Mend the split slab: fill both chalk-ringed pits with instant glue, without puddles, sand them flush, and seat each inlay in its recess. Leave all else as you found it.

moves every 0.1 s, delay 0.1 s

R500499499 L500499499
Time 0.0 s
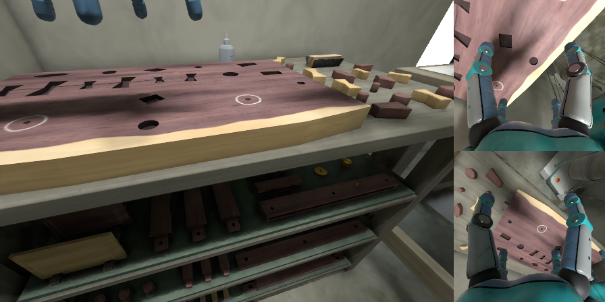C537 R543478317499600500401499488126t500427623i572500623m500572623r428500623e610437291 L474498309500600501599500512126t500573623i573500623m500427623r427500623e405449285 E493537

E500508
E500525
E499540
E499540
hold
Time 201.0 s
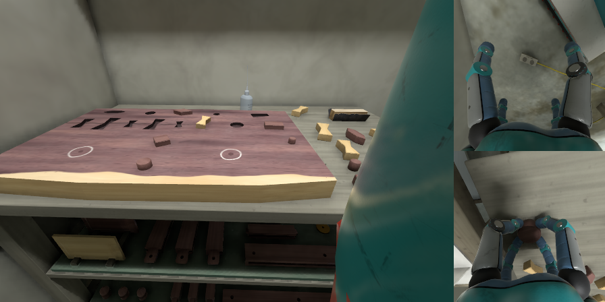C530 R624554324500600500443500582033t500478623i522500623m500524623r475500623e624504253 L448664149500600501561500579126t500573623i573500623m500427623r427500623e455542126 E448530

R500497500
R500484500
R499469501
R492460504
R482459508
R468471513
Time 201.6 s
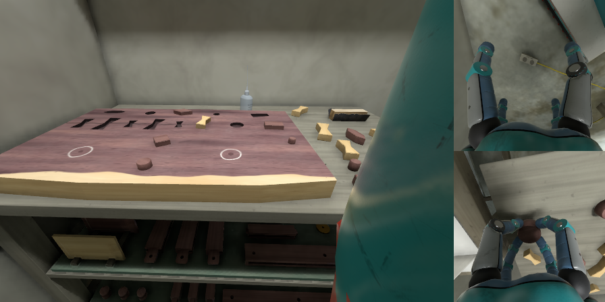C530 R622542325500600500442500582033t500478623i522500623m500524623r475500623e627499254 L448664149500600501561500579126t500573623i573500623m500427623r427500623e455542126 E448530

R457486517t500508497m501488496r511500496e503505531
R452496520t500509497i491500497r512500496e500512537
R451499520m501488496
R452499520m501488496e500500542
R452499520t500509496m501487495e500492544
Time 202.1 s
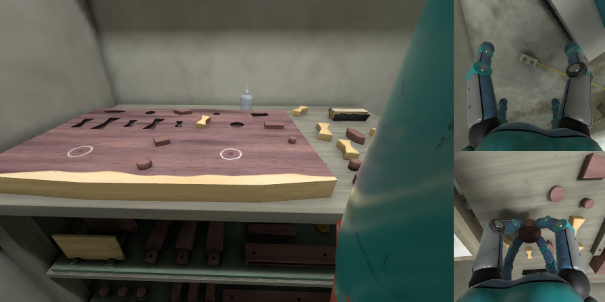C530 R600535334500600499442501582033t500478623i522500623m500524623r475500623e629501271 L448664149500600500561500579126t500573623i573500623m500427623r427500623e455542126 E448530

R452499519e498486547
R451499519e495485549
R451500519t500510495i490500496m501485494r514500494e489488551
R452499520t500511495i489500496m501485494r515500494e486481552
R452499520m501485494e482480551
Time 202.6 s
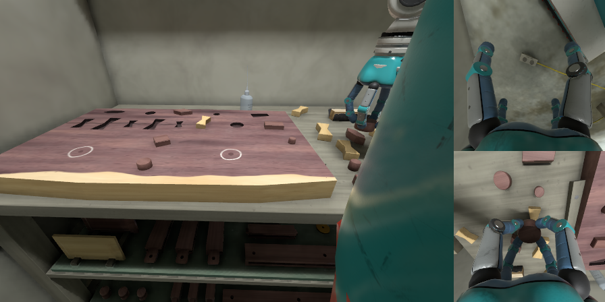C530 R573535345501600499442501582033t500478623i522500623m500524623r476500623e626494298 L448664149500600501561500579126t500573623i573500623m500427623r427500623e455542126 E448530

R452499519m501485494
R452499519m501485494
R452499520
R452499520
R453499519i490501496m501485494r515501494
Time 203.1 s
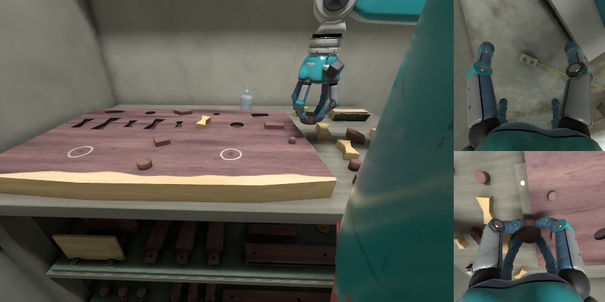C530 R546535356500600499442501582032t500478623i522500623m500524623r476500623e611485326 L448664148500600500561500579126t500573623i573500623m500427623r427500623e455542126 E448530

R455499518501500501500i490501496m501485494r515501494e461484533
R458499518501501501500i490501496m501485494r515501494
R457499518i490501496m501485494r515501494
R453500519i490501496m502485494r515501494
R457502517i490501496m502485494r515501494
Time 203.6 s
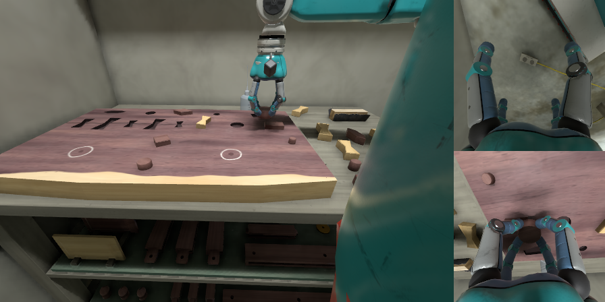C530 R521535366500600499443501582032t500478623i522500623m500524623r476500623e590483343 L448664148500600500561500579126t500573623i573500623m500427623r427500623e455542126 E448530

R467504512t500510496i492501497m502486495r513501495
R481504507i492501497m502486495r513501495
R493501502t500508497i494501498m502489496r510501496
Ri494501498m502488496r510501497
Ri494501498m502488496r510501497
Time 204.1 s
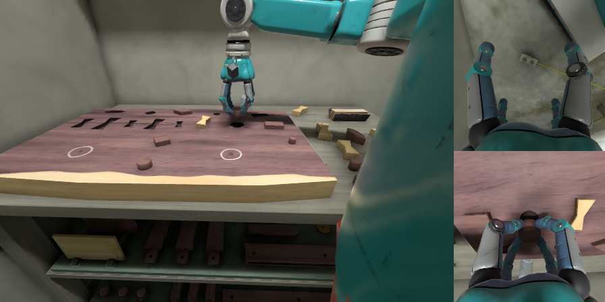C530 R506537372500600499443501582033t500478623i522500623m500524623r476500623e574491348 L448664148500600500561500579126t500573623i573500623m500427623r427500623e455542126 E448530

Ri493501498m502488496r510501497
Ri493501497m502488495r511501496
Ri493501497m502488495r511501496
Ri493501497m502488495r511501496
R500499500i493501498m502488496r511501496
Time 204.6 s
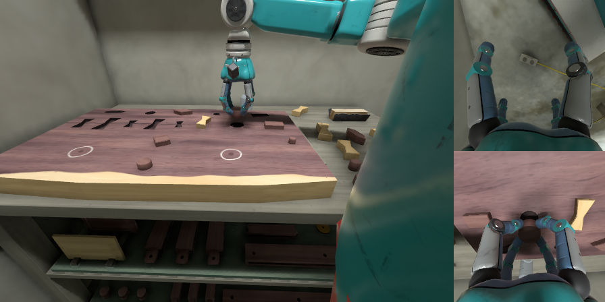C530 R506537372500600499443501582033t500478623i522500623m500524623r475500623e575491348 L448664148500600500561500579126t500573623i573500623m500427623r427500623e455542126 E448530

R500503498i493501498m502488496r511501496
R499509494499500500500i493501498m502488496r511501496
R500512494i493501497m502488496r511501496
R500512497i493501497m502488496r510501496
R500509501i493501497m502488496r510501496
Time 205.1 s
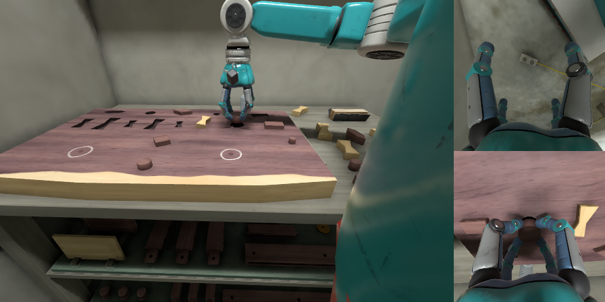C530 R506541370500600498443501582033t500478623i522500623m500524623r475500623e575493348 L448664148500600500561500579126t500573623i573500623m500427623r427500623e455542126 E448530

R501505504i493501497m502488495r511501496
R501504503i493501497m502488495r510502496
R501505500i493501497m502488495r510502496
R500505499t500509496i492501498m502488496r512502496
Ri492501497m502487495r512502495
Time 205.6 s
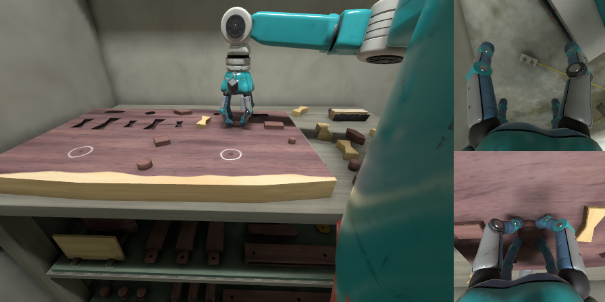C530 R506545371500600498443501582033t500478623i522500623m500524623r475500623e575495347 L448664148500600500561500579126t500573623i573500623m500427623r427500623e455542126 E448530

Rt500510495i491501497m502487495r513502495
Rt500511495i490501496m503485494r514502494
Rt500510496i491501497m502487495r513502495
Rt500505498i496500498m501494498r506501498
R500501500t500499500i501500500m500501500r499500500
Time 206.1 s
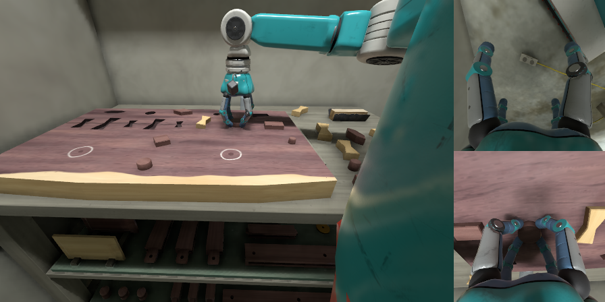C530 R506545371500600499443501582032t500478623i522500623m500524623r476500623e575495347 L448664148500600500561500579126t500573623i573500623m500427623r427500623e455542126 E448530

Rt500498500i502500500m500502500r498500500
R500500500t500497500i503500500m500503500r497500500
R500499500t500496500i504500500m500504500r496500500
Rt500491500i510500500m500510500r491500500
R500493500i510500500m500511500r490500500
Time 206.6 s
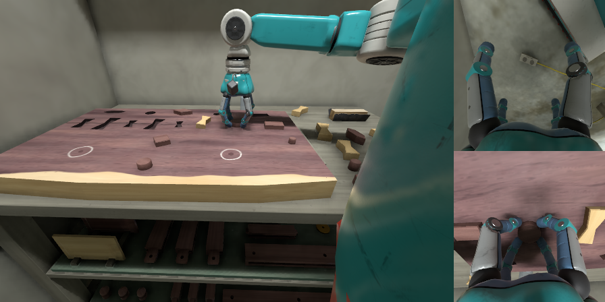C530 R506545371500600498443501582040t500474623i525500623m500527622r472500623e575495347 L448664148500600500561500579126t500573623i573500623m500427623r427500623e455542126 E448530

R500486500i507500500m500511500r490500500
R500482500m500502500r498500500
R500483499r502500500
R500488500m500497500
hold
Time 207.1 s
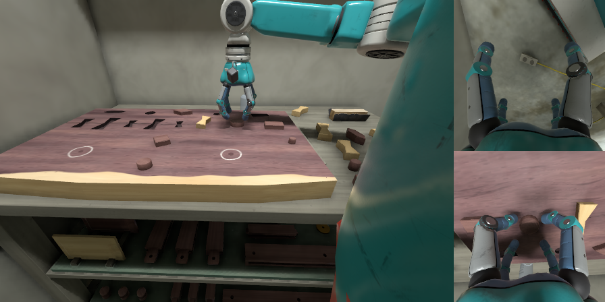C530 R506539371500600498443501582055t500467623i533500623m500535623r465500623e575492348 L448664148500600500561500579126t500573623i573500623m500427623r427500623e455542126 E448530

R501498500
hold
hold
Re498509498
R499499500e494520496
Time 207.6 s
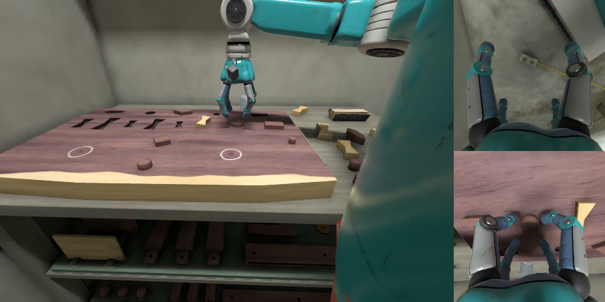C530 R506538371500600498443501582054t500467623i534500623m500534623r466500623e575492348 L448664148500600500561500579126t500573623i573500623m500427623r427500623e455542126 E448530

Re491527494
Re490528493
Re488527492
Re488524492
hold
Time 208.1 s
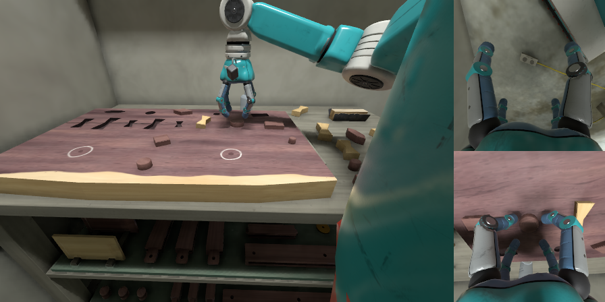C530 R506538371500600498443502582054t500467623i534500623m500534623r467500623e570505345 L448664148500600500561500579126t500573623i573500623m500427623r427500623e455542126 E448530

R500499499500500499500
hold
R500498500
hold
R505499500
R518499500500499500500e521490499
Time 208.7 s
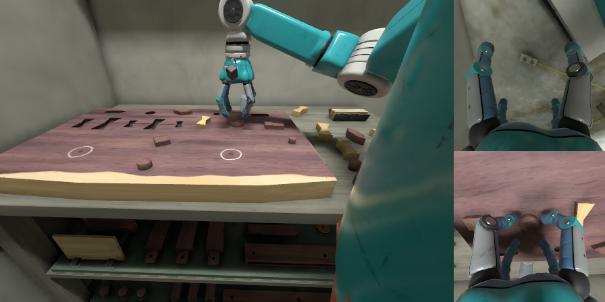C530 R506538371501600498443502582054t500467623i534500623m500534623r467500623e568508344 L448664148500600500561500579126t500573623i573500623m500427623r427500623e455542126 E448530

R532499500e539477498
R545499499500498500500e551464494
R552499499e556454489
R554498499500498500500e551459483
R554498499500497500500
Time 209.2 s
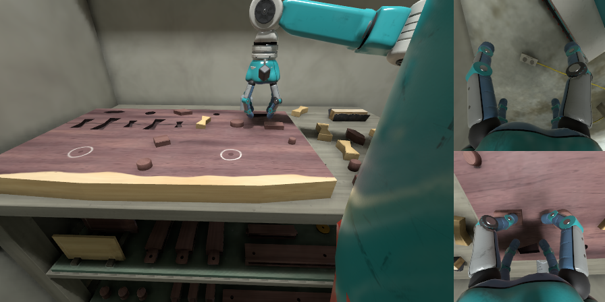C530 R525538371501600498441502581054t500467623i534500623m500534623r467500623e590493341 L448664149500600501561500579126t500573623i573500623m500427623r427500623e455542126 E448530

R554499500500497500500
R555500500500498500500
R555499499500498500500
R555499499
R555499500500499499500
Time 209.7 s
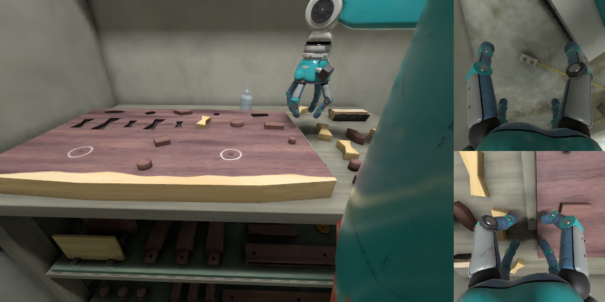C530 R555538371499600499437500578054t500467623i534500623m500534623r467500623e611485326 L448664148500600500561500579126t500573623i573500623m500427623r427500623e455542126 E448530

R555499500500498499500
R554499500500498499500
R554499500
R554499500500498499500e512507475
R553501500
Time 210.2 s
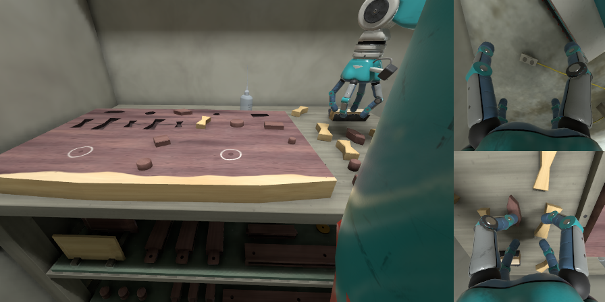C530 R585538371500600500435500576054t500467623i534500623m500534623r467500623e623487309 L448664149500600500561500579126t500573623i573500623m500427623r427500623e455542126 E448530

R547509500500498500500
R537516500
R523521501
R510522500
R502513500
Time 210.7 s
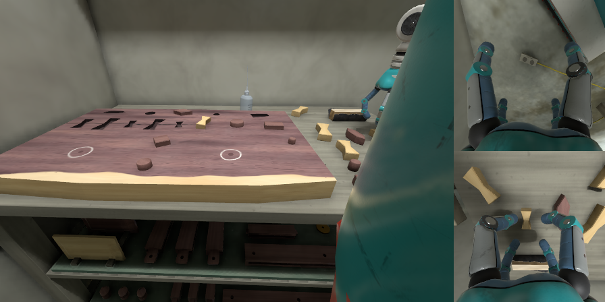C530 R608545371500600500433500574054t500467623i534500623m500534623r467500623e626491301 L448664149500600501561500579126t500573623i573500623m500427623r427500623e455542126 E448530

hold
hold
hold
hold
R500505499t500505500i496500500m500496500r505500500
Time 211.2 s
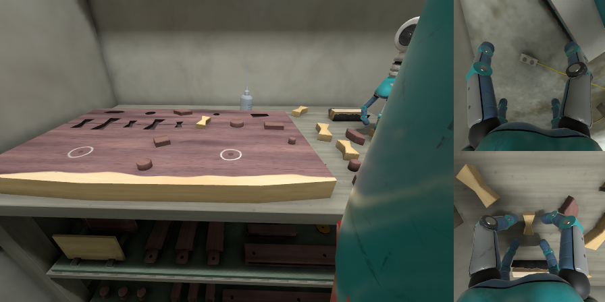C530 R608548371500600500433500574054t500467623i534500623m500534623r467500623e626492301 L448664149500600501561500579126t500573623i573500623m500427623r427500623e455542126 E448530

R500510499
R500512499500501500500t500505500i496500500
R500511500t500505500i496500500m500496500r505500500
R500506500t500505500i496500500r504500500
Rt500505500i496500500m500496500r504500500
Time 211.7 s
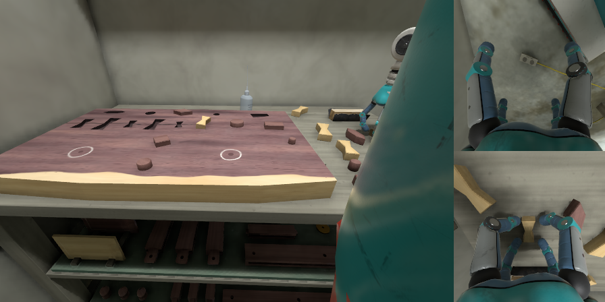C530 R608553371500600500434500575044t500472623i529500623m500530623r472500623e625495301 L448664148500600500561500579126t500573623i573500623m500427623r427500623e455542126 E448530

Rt500505500i496500500m500496500r505500500
Rt500505500i496500500
Rt500505500i496500500m500496500r505500500
Rt500505500i496500500r505500500
Rt500503500i496500500m500496500r505500500
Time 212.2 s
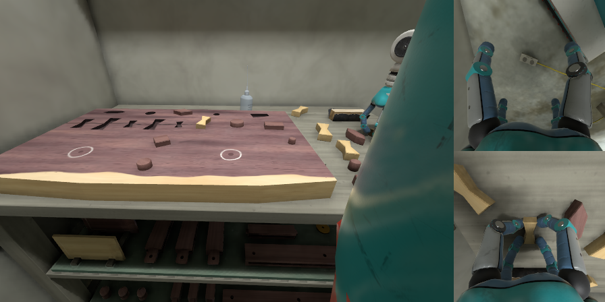C530 R608554371500600500434500575032t500480623i524500623m500525623r478500623e625495301 L448664148500600500561500579126t500573623i573500623m500427623r427500623e455542126 E448530

Rt500499500i501500500m500496501r505500500
Rr505500500
Rt500501499i499500500m500501500r501500500
Rt500506498i492500498m500496498r504500498
Rt500509497i488500496m500490496r510500495
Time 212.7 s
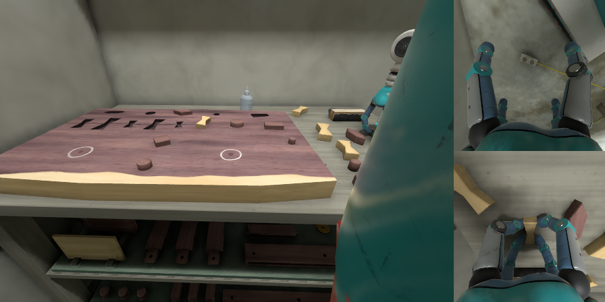C530 R608554371500600500434500575028t500480623i524500623m500522624r482500624e625495301 L448664148500600500561500579126t500573623i573500623m500427623r427500623e455542126 E448530

Rt500510496i485500494m500486494r513500493
Rm500488495
R500496500m500491496r509500496
R500483500
R498468500
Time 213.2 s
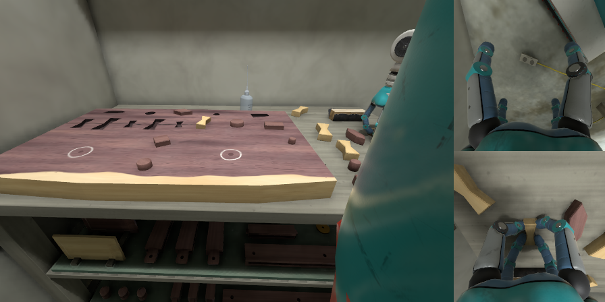C530 R608553371500600500434500575022t500484623i521500623m500519622r486500622e625495300 L448664148500600500561500579126t500573623i573500623m500427623r427500623e455542126 E448530

R489458500
R478458500500499500500
R464472501
R452488501500499500500
R447496501500498500500
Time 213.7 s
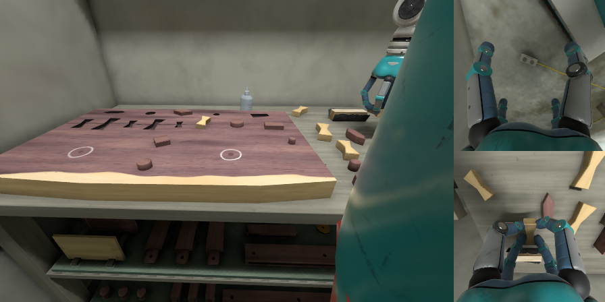C530 R599535371500600500433500574022t500484623i521500623m500519622r485500622e625488304 L448665149500600501561500579126t500573623i573500623m500427623r427500623e455542126 E448530

R446499500500498500500
R446499500500498500500
R446499501500498500500
R447499501500498501500
R447499500500498501500e478489530
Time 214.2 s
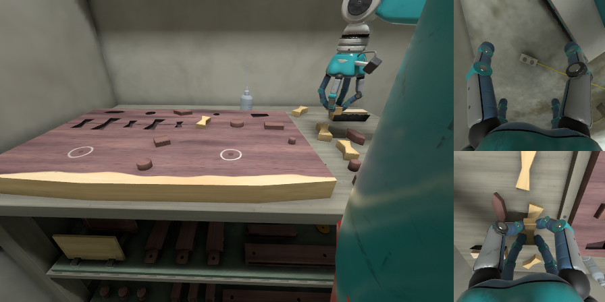C530 R569535371501600500430501572022t500484623i521500623m500519622r486500622e617487318 L448664149500600501561500579126t500573623i573500623m500427623r427500623e455542126 E448530

R446499500500498501500e473489532
R446499501500498501500t500509496i487500494r508500497e469491532
R447499502500498501500
R448499501
R447499501500498501500
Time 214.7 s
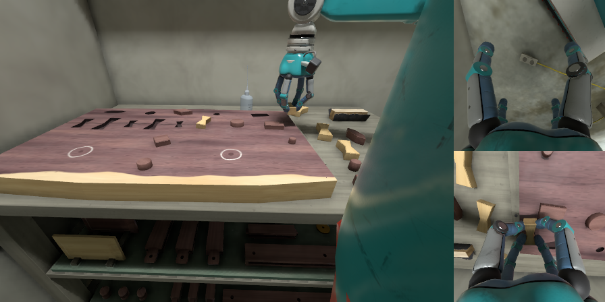C530 R539535371501600500428501569022t500484623i521500623m500519622r485500622e602482335 L448664148500600500561500579126t500573623i573500623m500427623r427500623e455542126 E448530

R446499501
R446499500501498501500
R446499500501498501500
R446499501500498500500
R445499501500498500500e448509512
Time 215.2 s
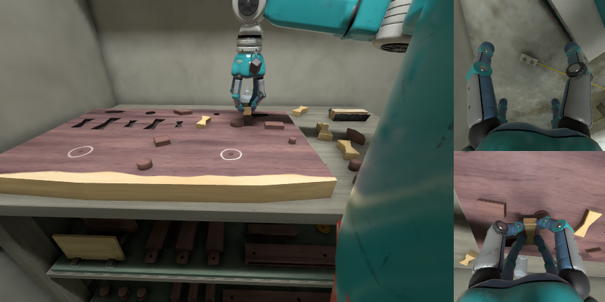C530 R510535372500600500425500567022t500484623i521500623m500519622r485500622e577491347 L448664148500600500561500579126t500573623i573500623m500427623r427500623e455542126 E448530

R445498500500498501500e449503509
R447498501501498501500
R447499501
R448500500500498500500
R456503500i486500494m500492497
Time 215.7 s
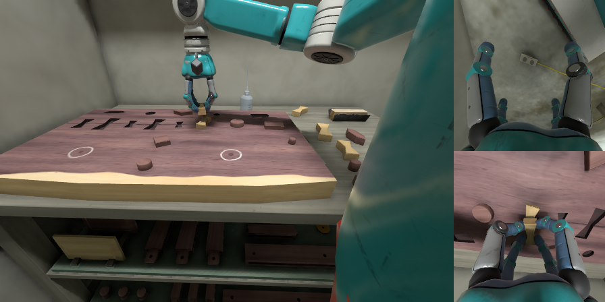C530 R479535372501600500423500564022t500484623i521500623m500519622r485500622e548494351 L448665148500600500561500579126t500573623i573500623m500427623r427500623e455542126 E448530

R468505500501499501500
R484503500501499501500
hold
hold
hold
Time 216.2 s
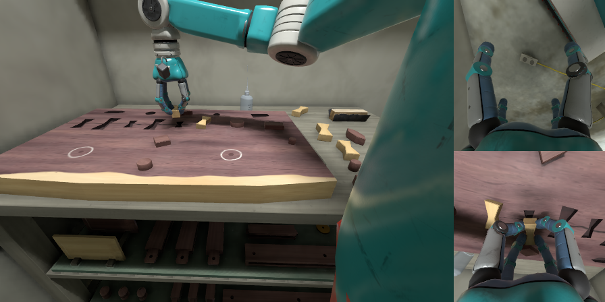C530 R465537372501600500422500562022t500484623i521500623m500519622r485500622e533495349 L449665148500600500561500579126t500573623i573500623m500427623r427500623e455542126 E448530

R500499500
hold
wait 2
R502507497498501500500t500510495i486500493r507500497
R503515496497502501500
R502515497
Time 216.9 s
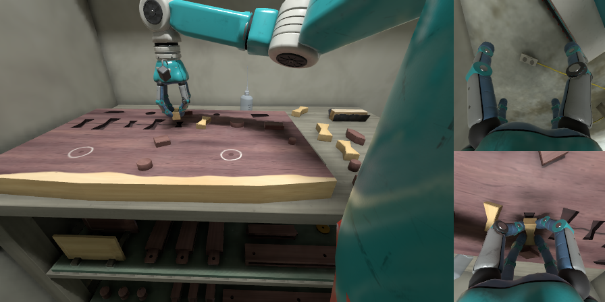C530 R465539371500600498422501563022t500484623i521500623m500519622r485500622e533495349 L449665148500600500561500579126t500573623i573500623m500427623r427500623e455542126 E448530

R501511499
R500507502
R500504504
R500505502
R500505499
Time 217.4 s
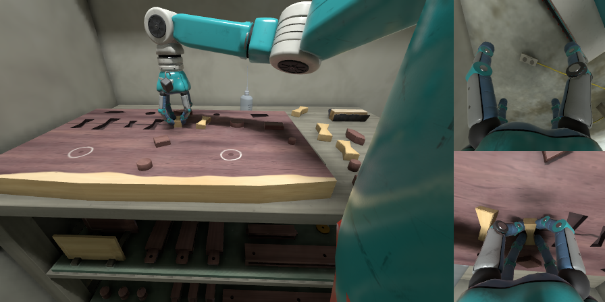C530 R465545372499600498423501563022t500484623i521500622m500519622r485500622e534498348 L448665148500600500561500579126t500573623i573500623m500427623r427500623e455542126 E448530

R500502499
hold
hold
R500501499499500500500t500505498i493500497m500496499r503500499
Rt500501500i499500500m500499500r501500500
Rt500498500i501500500m500502500r498500500
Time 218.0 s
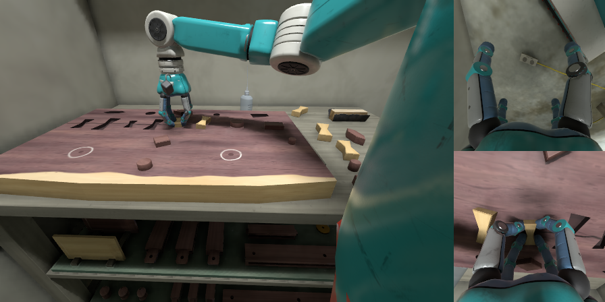C530 R465546372499600497423501564022t500484623i521500622m500519622r485500622e534499348 L448665148500600500561500579126t500573623i573500623m500427623r427500623e455542126 E448530

Rt500497500i503500500m500503500r497500500
R500500500t500496500i504500500m500504500r496500500
R500497500t500490500i509500500m500510500r488500500
R502484499t500482500i517500500m500518501r479500500
R506470498t500484500r481500500
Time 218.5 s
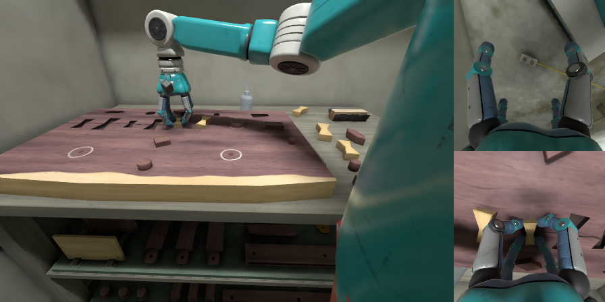C530 R465545371500600497423502563035t500476623i527500623m500525622r478500622e534499348 L449665148500600500561500579126t500573623i573500623m500427623r427500623e455542126 E448530

R521468495500501500500t500492500i507500500m500507500r490500500e523488508
R537474490500502500500i499500500m500501500r497500500e540483511
R547485488m500498500e550485508
R551495486500502500500
R552499486r501500500
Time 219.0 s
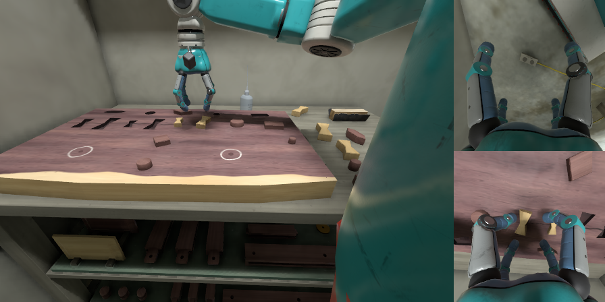C530 R482532367499600498424501565057t500465623i536500623m500535623r465500622e549491352 L448664148500600500561500579126t500573623i573500623m500427623r427500623e455542126 E448530

R552499486500502499500r501500500
R552499486500502499500r501500500
R552499486499502500500r500500501
R551499487499502500500e550475483
R549499488500502500500e545470480
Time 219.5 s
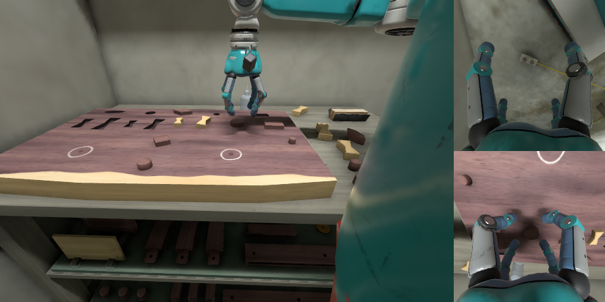C530 R511532360499600498427501568056t500465623i535500623m500535623r465500623e580483348 L448664148500600500561500579126t500573623i573500623m500427623r427500623e455542126 E448530

R541499489
R532499491
R527500492499501499500e520484485
R528500491e525510482
R537500490500501500500e534530474
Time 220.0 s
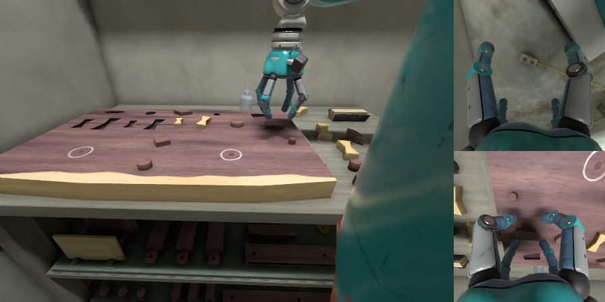C530 R530533355499600498428501570056t500465623i535500623m500535623r465500623e599468338 L449665149500600501561500579126t500573623i573500623m500427623r427500623e456542126 E448530

R546499488500502500500
R551498487500503499500
R552498487
R552499488501502499500
R552499487
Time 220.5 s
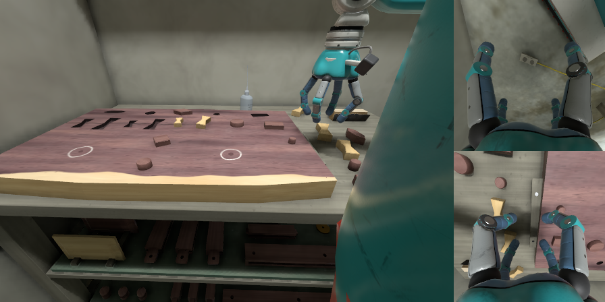C530 R557532348499600499431500572056t500465623i535500623m500535623r465500623e619482317 L448664148500600500561500579126t500573623i573500623m500427623r427500623e455542126 E448530

R551499486500502499500
R551500487
R551499487500502499500
R551499487500503500500e508511452
R551499487e504513454
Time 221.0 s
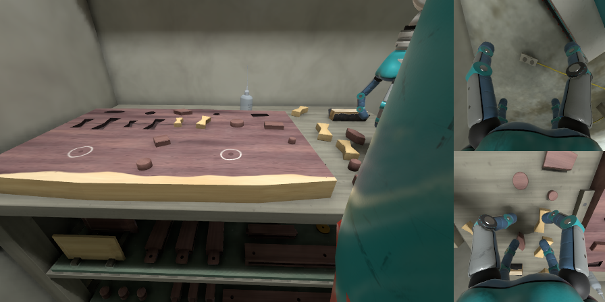C530 R585532341500600500434500575056t500465623i535500623m500535623r465500623e631487289 L448664148500600500561500579126t500573623i573500623m500427623r427500623e455542126 E448530

R551500487500502499500e502506459
R545499489500502499500e499510467
R536499491e497512476
R521499495e498506487
R507499498
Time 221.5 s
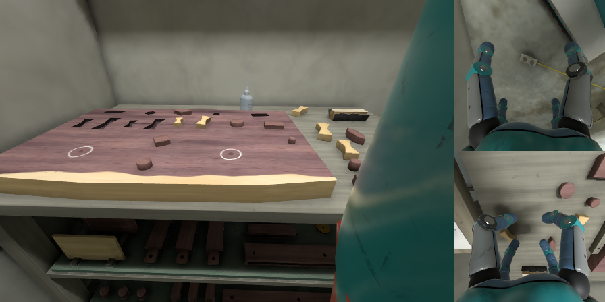C530 R609533335499600500436499577056t500465623i535500623m500535623r465500623e631493268 L448664149500600501561500579126t500573623i573500623m500427623r427500623e455542126 E448530

hold
hold
hold
hold
R499499501
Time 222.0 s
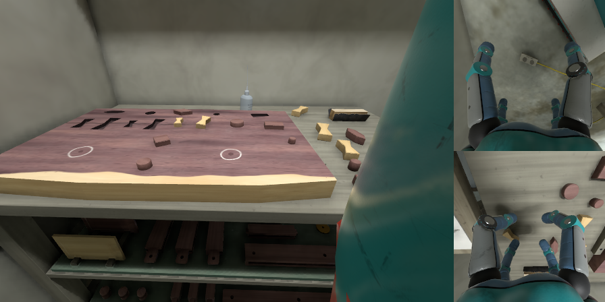C530 R610533335500600500436500577056t500465623i535500623m500535623r465500623e631493267 L448664148500600500561500579126t500573623i573500623m500427623r427500623e455542126 E448530

R498500501
R499500500500501500500
hold
hold
B499500505
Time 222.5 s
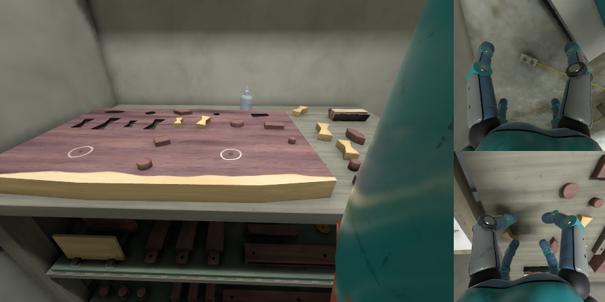C530 R609533335500600500437500577056t500465623i535500623m500535623r465500623e631493268 L448664149500600501561500579126t500573623i573500623m500427623r427500623e455542126 E448530

B497500518
R500499500 B496500536
R499499501 L501499499 B495500545
B495500541
B496499527
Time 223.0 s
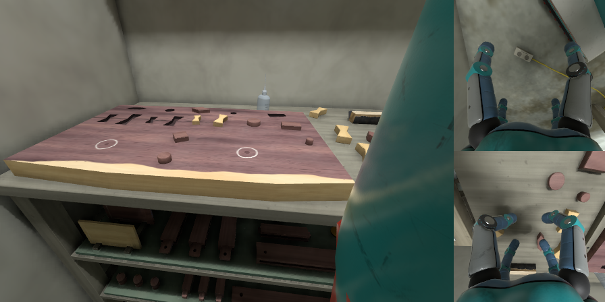C530 R609533335500600500437500577056t500465623i535500623m500535623r465500623e632493266 L449664148500600500561500579126t500573623i573500623m500427623r427500623e454542127 E448530

B503499515
R500499499 L499499501 B516499514
B528499522
R497498503 B532500528
B524499527
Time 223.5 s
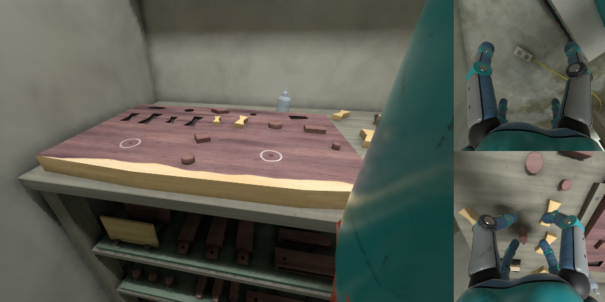C530 R609533335500600500436500577056t500465623i535500623m500535623r465500623e633493265 L448664149500600501561500579126t500573623i573500623m500427623r427500623e456542125 E448530

B511499517
hold
hold
hold
hold
